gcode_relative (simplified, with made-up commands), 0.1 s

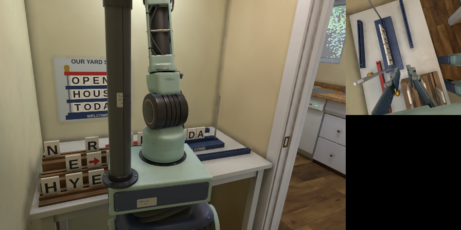R 435 -127 259, 5 -25 -97, -99 -15 -1, 24. Base. Camera -584 154 572, 92 -27 -30, -26 -96 6

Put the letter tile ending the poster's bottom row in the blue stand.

G91 G1 X-12.0 Y22.9 Z-6.7 A-0.7 B-0.1 C0.1 S24.1
